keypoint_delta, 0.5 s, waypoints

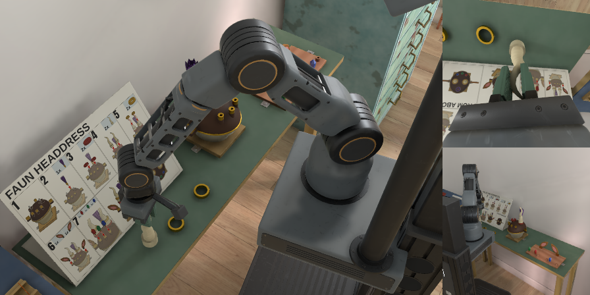R -175 1018 627, -1 100 0, -32 0 -95, 18. Base. Camera 1152, 0 78 63, 100 0 0

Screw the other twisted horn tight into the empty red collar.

R529430580483499483520499516 B500500499
